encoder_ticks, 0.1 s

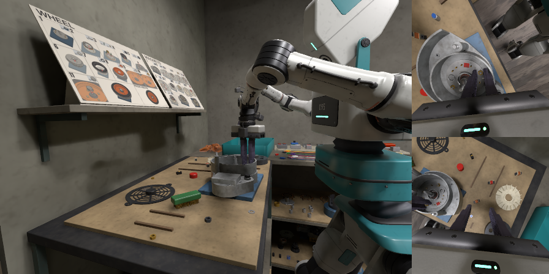R joints 125 75 -98 121 -82 90 -142, 428 -321 1063, 37 5 -93, 14 -99 0, 54. L joints 114 -4 -107 86 -64 75 141, 389 -83 941, 0 0 -100, -85 53 0, 19. Torso joints 327. Base. Camera 413 709 1153, 18 -98 -11, -98 -18 -3
3473,2903,933,3428,1110,3077,438,54,3343,2008,829,3031,1319,2898,3647,19,327,0,0,2048

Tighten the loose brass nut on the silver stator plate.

3473,2903,933,3428,1110,3077,438,54,3343,2008,828,3031,1320,2898,3650,0,327,0,0,2048
